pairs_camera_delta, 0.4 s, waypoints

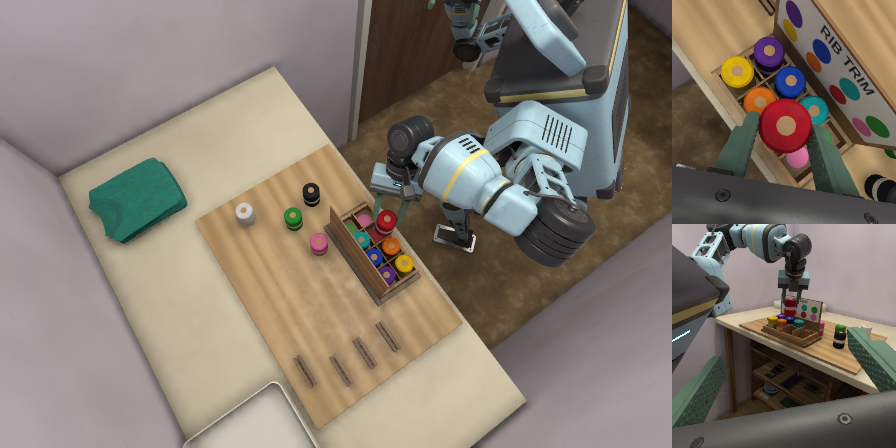R 304 -553 1057, -26 90 -35, -92 -34 -19, 110. L 120 -18 929, -13 74 65, -97 -23 7, 44. Base. Camera 1051, 1 -33 -94

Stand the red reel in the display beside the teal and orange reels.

R: position x=+1 y=+0 z=+0 | L: position x=-5 y=-4 z=+25 rotation rx=+0.3 ry=-0.2 rz=+0.2 grip=-10 | base forward=+0 left=+0 turn_left=+0.0
